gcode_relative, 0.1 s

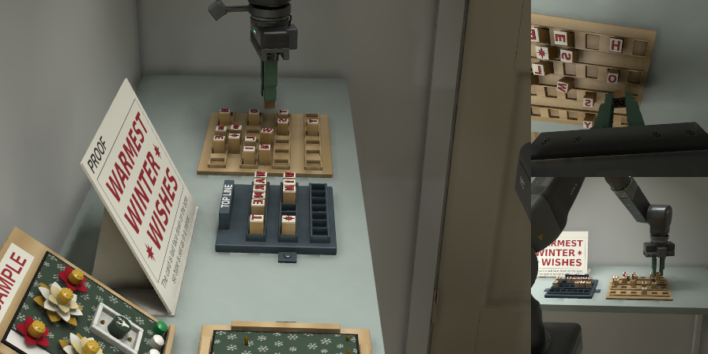R 546 -347 67, 0 0 -100, 21 -98 0, 17. Base. Camera 501 1077 597, 3 -90 -44, -100 -4 1

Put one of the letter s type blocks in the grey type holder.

G91 G1 X-0.8 Y10.7 Z3.5 A0.0 B-0.1 C-2.8 S9.9
